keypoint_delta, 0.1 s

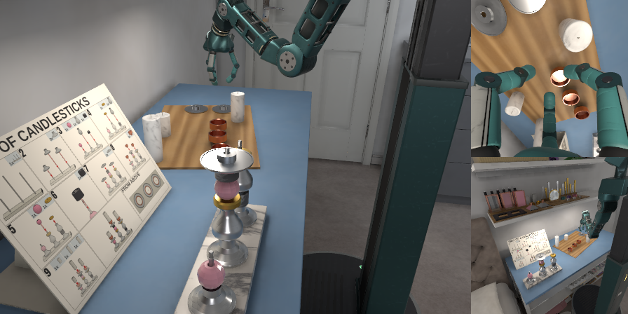R -52 359 1303, 0 100 -1, 58 -1 -82, 44, tips 0 -31 152, 27 15 152, -26 15 152. Base. Camera 1285, 0 45 89, 100 -1 0

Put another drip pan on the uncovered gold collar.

R502524550503500510497501495t500500500i500500500m500500500 B500500500
